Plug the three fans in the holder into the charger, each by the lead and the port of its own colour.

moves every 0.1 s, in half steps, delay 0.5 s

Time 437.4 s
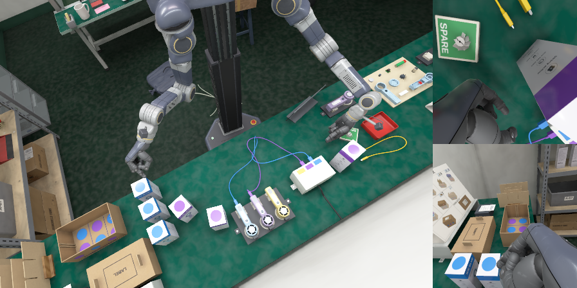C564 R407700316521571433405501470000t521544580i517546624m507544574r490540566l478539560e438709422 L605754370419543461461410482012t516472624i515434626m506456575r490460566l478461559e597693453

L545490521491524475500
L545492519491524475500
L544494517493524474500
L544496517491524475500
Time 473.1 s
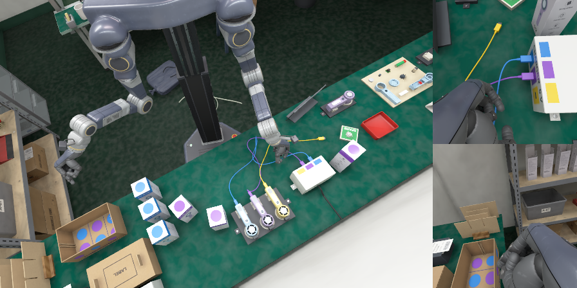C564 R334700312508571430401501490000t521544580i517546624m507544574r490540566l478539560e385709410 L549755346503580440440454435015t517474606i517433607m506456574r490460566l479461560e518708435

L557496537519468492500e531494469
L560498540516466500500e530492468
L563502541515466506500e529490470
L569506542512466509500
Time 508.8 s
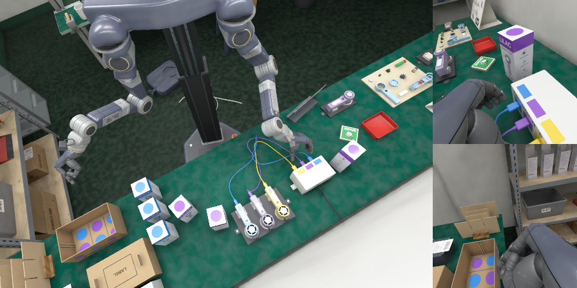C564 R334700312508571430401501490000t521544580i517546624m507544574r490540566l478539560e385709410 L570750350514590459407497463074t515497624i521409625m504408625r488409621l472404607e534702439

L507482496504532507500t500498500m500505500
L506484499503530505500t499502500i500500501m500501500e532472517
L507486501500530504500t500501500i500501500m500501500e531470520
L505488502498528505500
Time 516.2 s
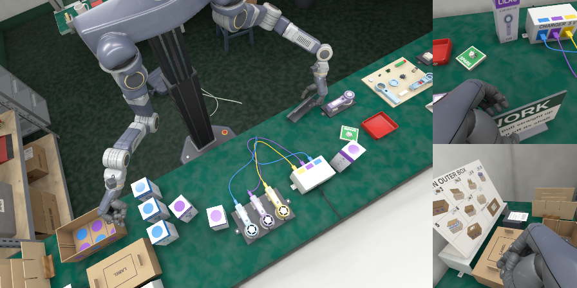C564 R393700272537571440414501448000t521544580i517546624m507544574r490540566l478539560e397709382 L588751424449585491438471573043t515482624i521424625m504423625r488423622l473421609e539677492

Li500505500m500505500r500505500l500504500
Lt500497500i500505500m500505500r500505500l500505500
Lt500497500i500505500m500505500r500505500l500505500
Lt499496500i500505500m500505500r500505500l500505500
L498500501i500505500m500505500r500505500l500505500
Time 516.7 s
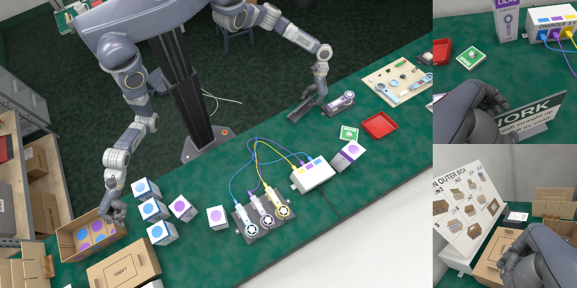C564 R393700272537571440414501448000t521544580i517546624m507544574r490540566l478539560e397709382 L588751424449585491438471573035t515479624i521429625m504428625r488428622l473425609e539677492

Lt500496500i500505500m500505500r500505500l500505500
Lt500496500i500505500m500505500r500505500l500505500
Lt500496500i500505500m500505500r500505500l500505500
L498498501t500496500i500506500m500505500r500505500l500505500
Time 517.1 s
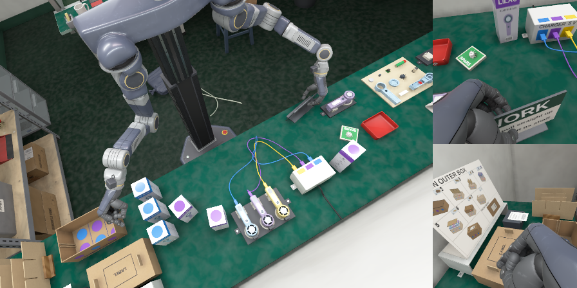C564 R393700272537571440414501448000t521544580i517546624m507544574r490540566l478539560e397709382 L588751424449585491438471573025t516475624i521435625m504435625r488434622l472431609e539677492

Lt500496500i500506500m500505500r500505500l500506500
Lt500496500i500506500m500505500r500505500l500506500
Lt500495500m500505500r500505500l500506500
Lt500495500
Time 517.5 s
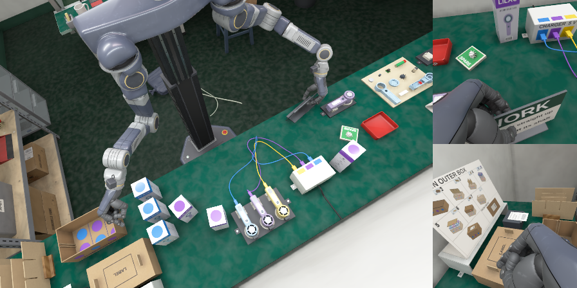C564 R393700272537571440414501448000t521544580i517546624m507544574r490540566l478539560e397709382 L588751424449585491438471573014t515470624i521441626m504441625r488440622l472437609e539677491

Lt500499500i500503499m500501500r500503500l500503500
Lt501492498i500507498m500502499r500505500l501505500
Lt501485494i499510496m500504497r500502499
Lt502479492i499512495m500505497r500503498
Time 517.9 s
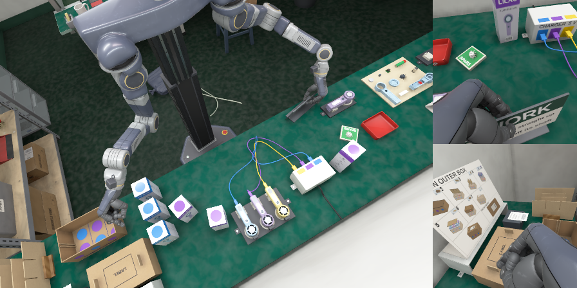C564 R393700272537571440414501448000t521544580i517546624m507544574r490540566l478539560e397709382 L588751424449585491438471573004t515466624i521447626m504447626r488446622l472444609e539677491

Lr500504498
Lt502480492i498513495m501505498r500502499
Ll500501499
Lr501503499
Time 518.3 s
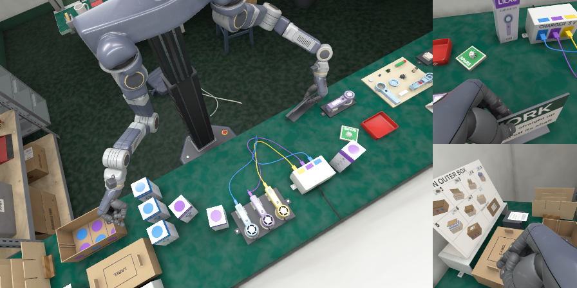C564 R393700272537571440414501448000t521544580i517546624m507544574r490540566l478539560e397709382 L588751424449585491438471573001t515465625i521450626m504448626r488450623l472449610e539677491

L498496501
L498484501e505486509
L497468499
L491458491
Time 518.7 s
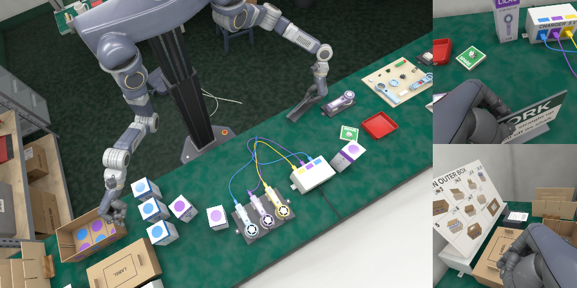C564 R393700272537571440414501448000t521544580i517546624m507544574r490540566l478539560e397709382 L588751424449585491438471573000t515464624i521450626m504450625r487450622l473451610e539677491

L482456480500502500500
L473470462500504500500
L464488451500504500500
L459498445500504500500e509502491
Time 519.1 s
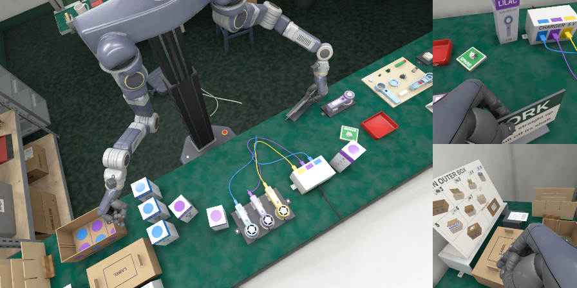C564 R393700272537571440414501448000t521544580i517546624m507544574r490540566l478539560e397709382 L588749424449585491438471573000t515464624i520450625m505450625r488451622l473452609e539676492

L460500447500506500500e512500489
L462498448
L460498447500504500500t502479492m500503498
L460498447500506500500
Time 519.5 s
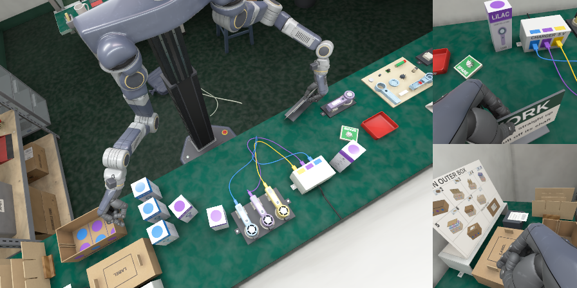C564 R393700272537571440414501448000t521544580i517546624m507544574r490540566l478539560e397709382 L584742418449585492439471574000t515464624i520450625m505450625r488451622l473452609e540673494

L460498447
L462498443498502501500e519504476
L467498443500502500500
L469498444
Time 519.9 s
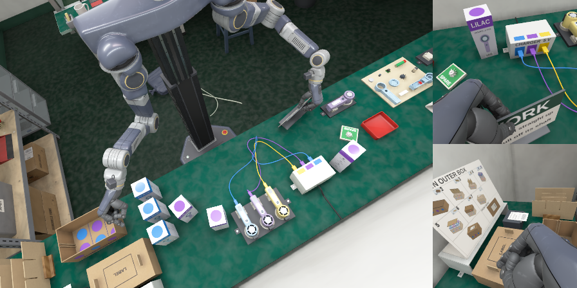C564 R393700272537571440414501448000t521544580i517546624m507544574r490540566l478539560e397709382 L576742406448585493442471576000t515464624i520450625m505450625r488451622l473452609e542674492

L468498442499500498500
L468498442
L468498442
L470498441e522504456
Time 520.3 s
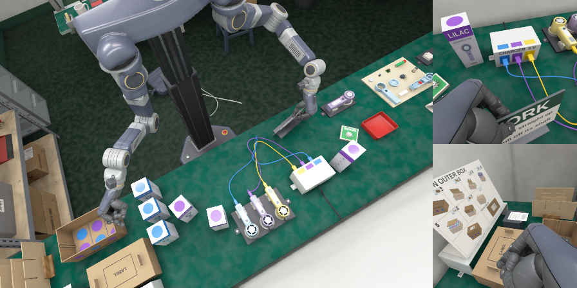C564 R393700272537571440414501448000t521544580i517546624m507544574r490540566l478539560e397709382 L567742394448585495444470577000t515464624i520450625m505450625r488451622l473452609e545676487

L471498443e522502456
L474500453e516504459
L480502463
L489508479m500503499
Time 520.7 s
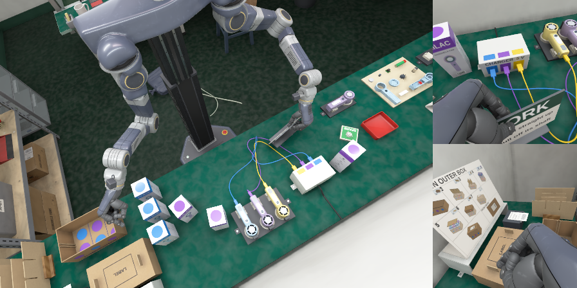C564 R393700272537571440414501448000t521544580i517546624m507544574r490540566l478539560e397709382 L561742381448585495444471578000t515464624i520450625m505450625r488451622l473452609e549677479

L493512492
L497508499
hold
hold
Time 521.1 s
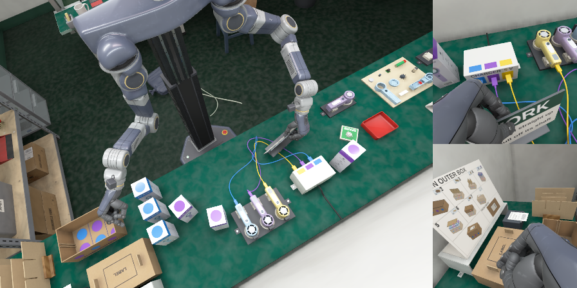C564 R393700272537571440414501448000t521544580i517546624m507544574r490540566l478539560e397709382 L555742369448585495444471578000t515464624i520450625m505450625r488451622l473452609e553678470

L500502500500502500500
L501508497500504500500
L503512494500508500500
L504514491500508500500
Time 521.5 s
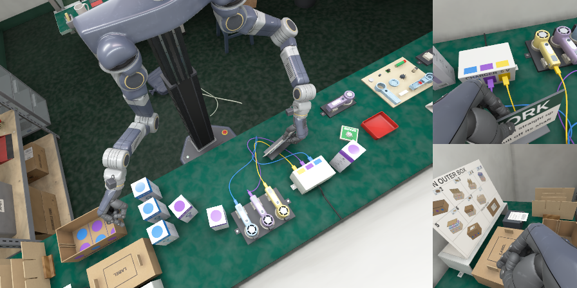C564 R393700272537571440414501448000t521544580i517546624m507544574r490540566l478539560e397709382 L554744367448585495444471578000t515464624i520450625m504450625r488451622l473452609e553680467

L502516495
L500514500
L499508503
L499506503
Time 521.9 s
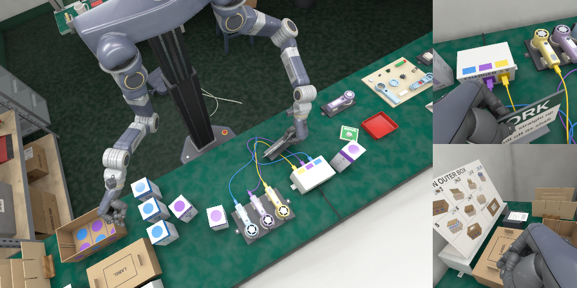C564 R393700272537571440414501448000t521544580i517546624m507544574r490540566l478539560e397709382 L554746366448585496446471579000t515464624i520450625m504450625r488451622l473452609e554680466

hold
hold
hold
Lt500489497i500506498m500501500r500502499
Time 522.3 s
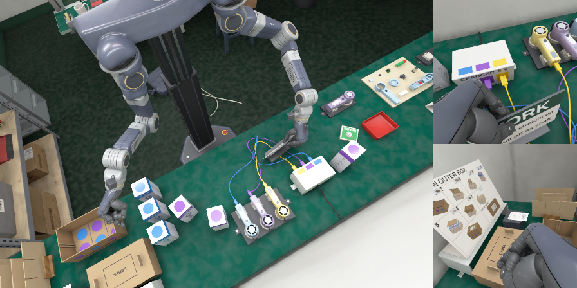C564 R393700272537571440414501448000t521544580i517546624m507544574r490540566l478539560e397709382 L555749365448585498448471580000t515464624i520450625m504450625r488451622l473452609e554681464

Lt499500500i500499500m500501500r500501500
Lt500501500i500498500m500498500r500498500l500498500
Lt500502499i500497500m500497499r500497500l500497500
Lt501502500i499495501m500495500r500495500l499495500
Lt501506499i499484501m500490500r500488500l499488501
Lt501515500i500475500m500483501r500484500l499482501
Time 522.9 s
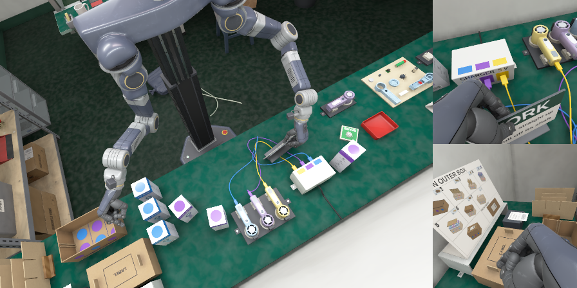C564 R393700272537571440414501448000t521544580i517546624m507544574r490540566l478539560e397709382 L555750365448585498448471580000t515464624i520450625m504450625r488451622l473452609e553682463

Lt500516499i501478498m500483500r500481500l500481501
Lt500510500i502488499m500488500l500488500
Lt500501500l501491499
Lt500497500i501501500
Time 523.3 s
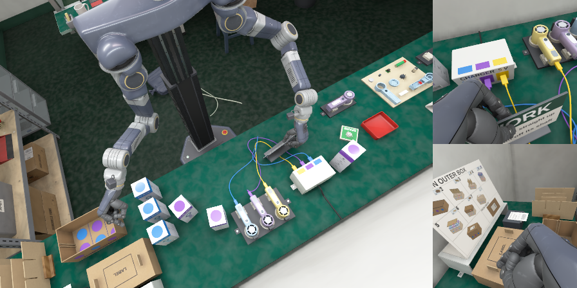C564 R393700272537571440414501448000t521544580i517546624m507544574r490540566l478539560e397709382 L555750365448585498448471580004t514468624i520450625m504447625r487448622l473449609e553682463

hold
Lt500498500i500501500l500499500
hold
hold
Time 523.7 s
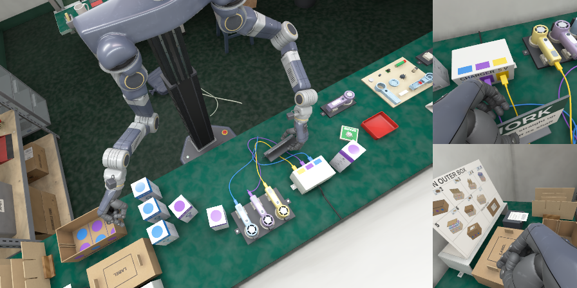C564 R393700272537571440414501448000t521544580i517546624m507544574r490540566l478539560e397709382 L555750365448585498448471580040t515483624i520426625m504429625r487429622l472429610e553682463

hold
L501494502
L505482502
L511468503
L515458503e516478505
L517456502e517476502
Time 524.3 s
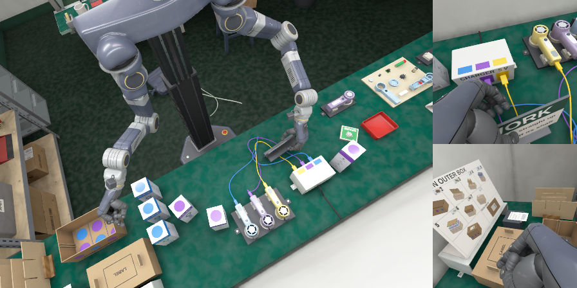C564 R393700272537571440414501448000t521544580i517546624m507544574r490540566l478539560e397709382 L555750365448585498448471580038t515480624i521427625m504427625r487427622l472424609e553682463

L515462503e514480501
L511470503
L508478502
L504486503
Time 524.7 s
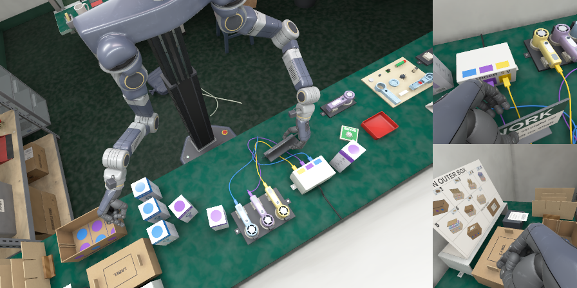C564 R393700272537571440414501448000t521544580i517546624m507544574r490540566l478539560e397709382 L557745365448586498448471580037t515480624i521427625m504427625r487427622l472424609e554680464

hold
L498498501
hold
hold
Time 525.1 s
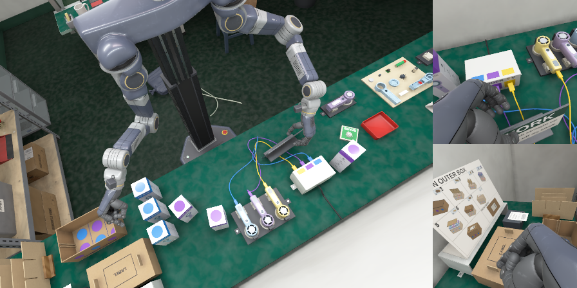C564 R393700272537571440414501448000t521544580i517546624m507544574r490540566l478539560e397710382 L560738366448586498448471580037t515480624i521427625m504427625r487427622l472424609e557676465

Rt500501502i499505501m500500501
Rt500499516i498519505m499501512r500499505l500499501
Rt497483537i498538504m498510532r499501525l501497514
Rt495454541i502550501m498538547r498527550l499510538
Rt495449527i502541497m498559538r497554550l494542547
Ri502528495m499552519r498564529l493563529
Rt499481498i503513497m500527502r500539507l496555505
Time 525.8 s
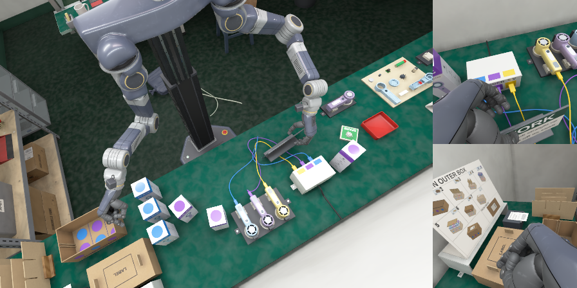C564 R393700272537571440414501448000t521544581i517547624m507544574r490540566l478539560e397709382 L560736366448585498448471580037t515480624i521427625m504427625r487427622l472424609e558675465

Rt500492498i503506498m500510499r500520498l500525495
Rl501509496
Rl500504498
R506500499500498500500r500502500 L503496505498498501500
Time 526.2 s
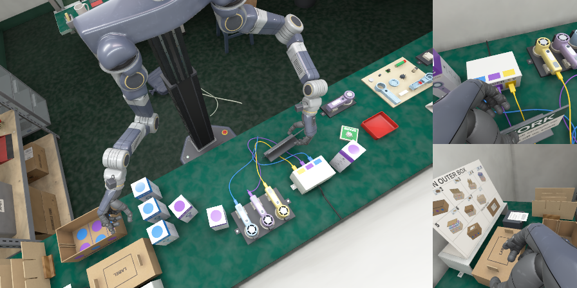C564 R393700272537571440414501448062t516507625i518593628m504576622r488562615l476547598e397709382 L560737366448585498448471580037t515480624i521427625m504427625r487427622l472424609e558675465

R526504493501490502500 L513488511496490500500
R548508483500480504500l499502499 L527478520496480500500
R569514476499472507500 L538472527493472499500
R580518472497468511500 L542468532490466499500
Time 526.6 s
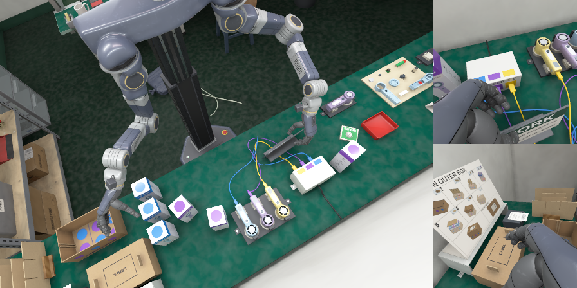C564 R393700272537571440414501448096t515488623i521605624m504605625r488605622l473600604e397709382 L560737366448585498448471580037t515480624i521427625m504427625r487427622l472424609e558675465

R579520473494468515500 L543468533490464499500e476498545
R572520477491468516500 L543470533491466496500e477498542
R562522480488468516500 L541470533491466496500e474504537
R555522484487470514500 L539472529491466496500e470510532
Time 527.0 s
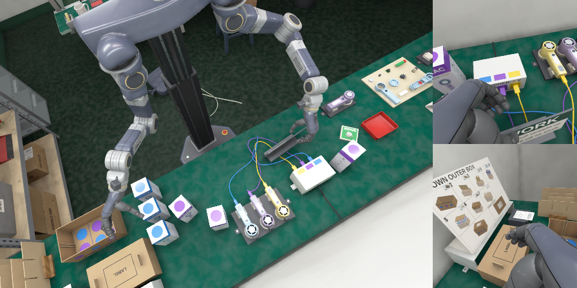C564 R399701270540572443419499442096t515488623i521606624m504606625r487607622l472603603e396709380 L564734368448585492442472577037t515480624i521427625m504427625r487427622l472424609e556675469

R550520487486470512500 L539472529490466494500e470512528
R543522490485468510500 L536472528490464494500e469514523
R532520496487468509500e479496500 L535474527492464493500
R525518500490466507500 L534474525492466493500
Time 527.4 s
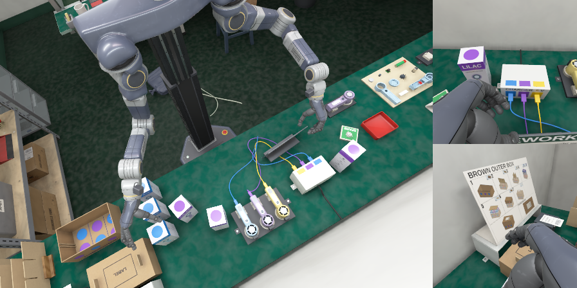C564 R417706264545574451436489424096t515488623i521606624m504606625r487607622l471605602e395708377 L574728374455585473423479561037t515480624i521427625m504427625r487427622l472424609e551675479

R518516504496464505500 L532472526492466493500
R512514509500464504500 L532472526492464493500
R506514515503466505500 L532474526493464495500
R502514520506466503500 L532472526491466496500
